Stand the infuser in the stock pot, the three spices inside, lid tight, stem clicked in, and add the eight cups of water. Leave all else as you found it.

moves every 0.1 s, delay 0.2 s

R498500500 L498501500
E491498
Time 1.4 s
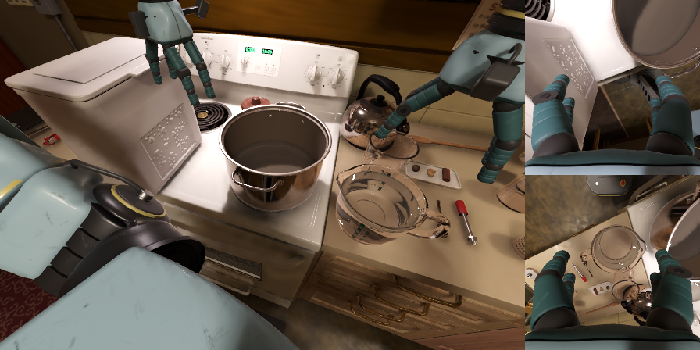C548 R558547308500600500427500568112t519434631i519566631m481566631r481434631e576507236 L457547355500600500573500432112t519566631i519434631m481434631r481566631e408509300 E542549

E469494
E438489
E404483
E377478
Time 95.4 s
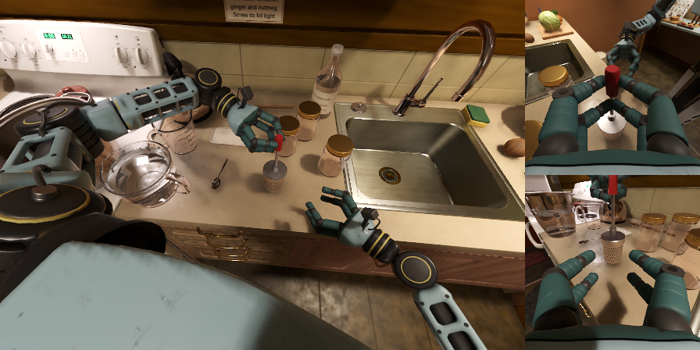C556 R533617308434518573574500568044t518470631i519530631m481530631r481470631e589605194 L505596338575534443440500420011t519513629i519486630m481495626r481505627e408569318 E527556

hold
hold
hold
hold
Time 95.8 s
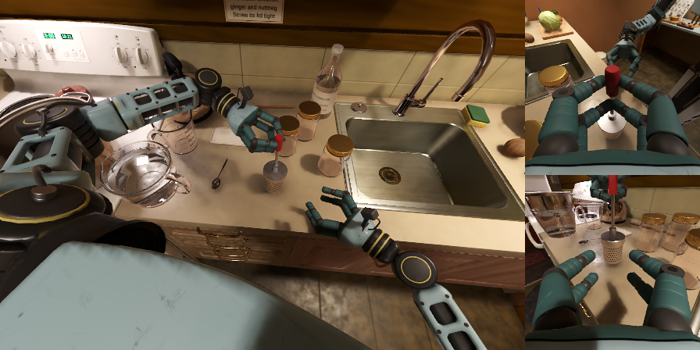C556 R533617308434518573574500568044t518470631i519530631m481530631r481470631e589605194 L505596338575534443440500420011t519513629i519486630m481495626r481505627e408569318 E527556

hold
hold
hold
hold
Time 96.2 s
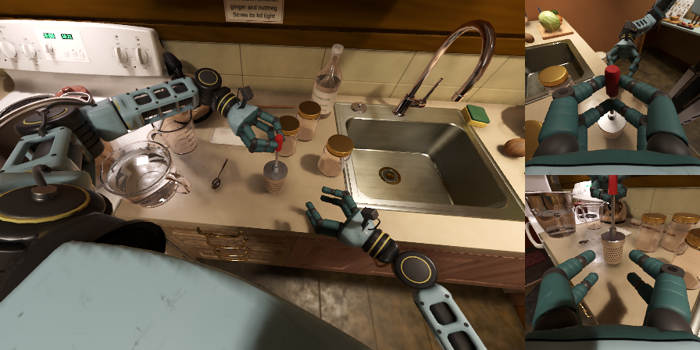C556 R533617308434518573574500568044t518470631i519530631m481530631r481470631e589605194 L505596338575534443440500420011t519513629i519486630m481495626r481505627e408569318 E527556

hold
hold
hold
hold
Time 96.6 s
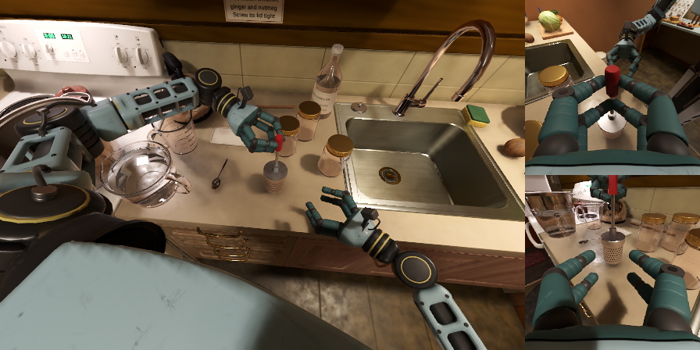C556 R533617308434518573574500568044t518470631i519530631m481530631r481470631e589605194 L505596338575534443440500420011t519513629i519486630m481495626r481505627e408569318 E527556

hold
Li499543466
Li499543466
Li499543466
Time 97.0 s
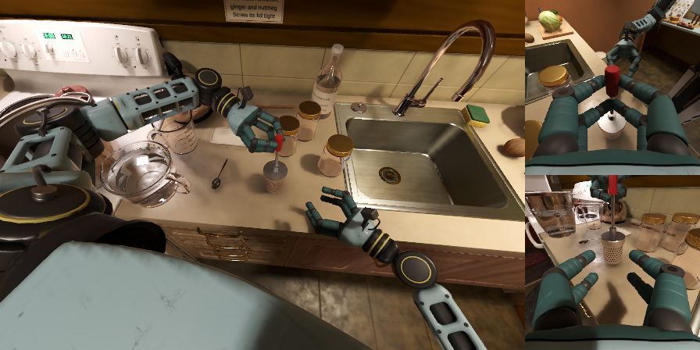C556 R533617308434518573574500568044t518470631i519530631m481530631r481470631e589605194 L505596338575534443440500420011t519513629i519486630m481495626r481505627e408569318 E527556

Li499543466
Li499543466
Li499543466
Li498543466
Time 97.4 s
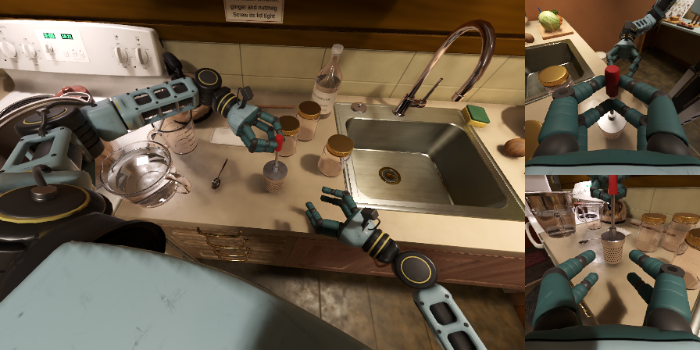C556 R533617308434518573574500568044t518470631i519530631m481530631r481470631e589605194 L505596338575534443440500420011t519513629i519486630m481495626r481505627e408569318 E527556

R500498499 L500498498i498543466
R500494499e499495500 L500493498i498543466e501494501
R500486499e499487500 L500485498i498543466e501486501
R500477498e500478500 L500476499i498543466e501478501
R500470498e502473501 L499469499i498543466e501473501
